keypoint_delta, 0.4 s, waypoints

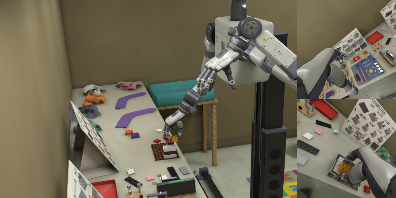R 72 834 1730, 0 100 0, -99 0 -11, 26, tips 15 26 124, 24 67 126, 6 67 125, -10 41 57, -22 41 52. L 202 411 1206, 0 100 0, 99 0 17, 96, tips 15 12 123, 21 -106 124, 4 -106 125, -13 -107 122, -28 -104 102. Base. Camera 948, -2 34 94, 100 7 0

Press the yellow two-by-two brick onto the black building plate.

R482505591485501499515501502t502522494i498489497m500490497r499501499l500501499 L500500500 B500500500
